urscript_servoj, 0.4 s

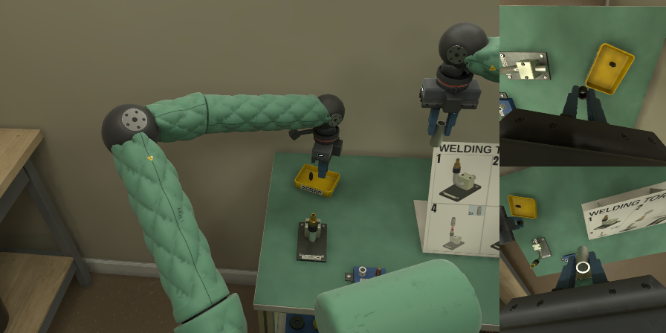R joints 138 41 -104 108 -51 98 -115, 612 -143 363, 0 0 -100, 0 -100 0, 24. L joints 130 33 -123 109 120 -74 138, 712 108 120, -1 0 -100, 98 -22 -1, 17. Torso joints 471. Camera -254 135 1038, 72 14 -68, 13 -99 -6
servoj([2.4146, 0.7239, -1.8142, 1.8790, -0.8862, 1.7034, -2.0158]) # right
rq_move(199) # right
servoj([2.2724, 0.5845, -2.1461, 1.8940, 2.0866, -1.2888, 2.4131]) # left
rq_move(217) # left
set_torso([0.471])

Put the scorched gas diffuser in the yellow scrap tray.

servoj([2.4160, 0.7249, -1.8134, 1.8813, -0.8853, 1.7030, -2.0143]) # right
rq_move(255) # right
servoj([2.1772, 0.5320, -2.1622, 1.7839, 2.0348, -1.2480, 2.3346]) # left
rq_move(255) # left
